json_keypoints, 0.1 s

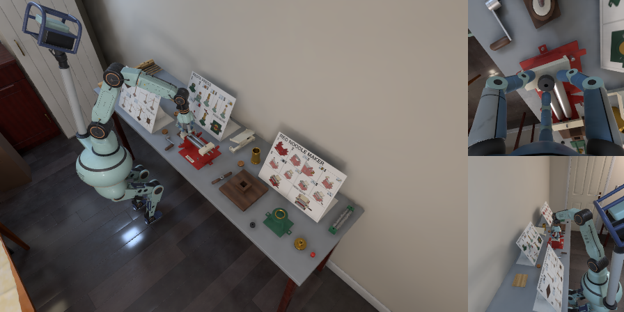R 331 -351 146, -1 -1 -100, 63 -78 0, 42, tips 0 -29 147, 25 14 146, -25 15 146. Base. Camera -338 -1483 1396, 44 48 -76, 72 -69 -2
{"arm": {"points": [331.4, -350.0, 265.9, 311.2, -326.9, 145.8, 349.8, -374.9, 145.9], "thumb": [0.0, -28.6, 146.5], "index": [24.9, 13.9, 146.3], "middle": [-25.2, 15.1, 146.4]}, "base": [0.0, 0.0, 0.000]}

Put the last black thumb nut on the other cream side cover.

{"arm": {"points": [330.8, -350.7, 271.4, 311.0, -327.3, 151.4, 349.5, -375.1, 151.4], "thumb": [0.0, -28.2, 146.0], "index": [25.1, 14.2, 146.5], "middle": [-25.2, 15.0, 145.9]}, "base": [0.0, -0.1, 0.000]}
